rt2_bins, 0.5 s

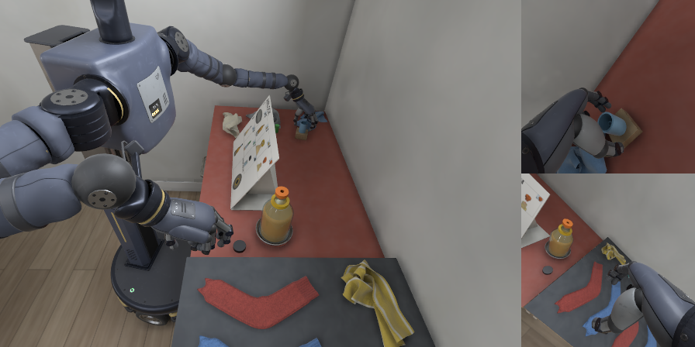R 366 -368 1109, 0 0 -100, 92 38 0, 73, tips 15 3 124, 24 90 126, 6 91 125, -10 40 66, -21 40 59. L 575 554 829, 0 0 -100, -97 22 0, 67, tips 15 -6 125, 23 -88 125, 6 -88 125, -10 -40 66, -22 -39 59. Base. Camera 497 -637 1572, -7 72 -69, 98 17 8

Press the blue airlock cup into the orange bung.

0 128 128 128 128 128 128 62 128 128 128 128 128 128 128 128 128 128 128 128 128 128 128 128 128 127 128 128 128 101 128 124 128 128 132 128 128 132 128 128 128 128 128 128 128 128 128 128
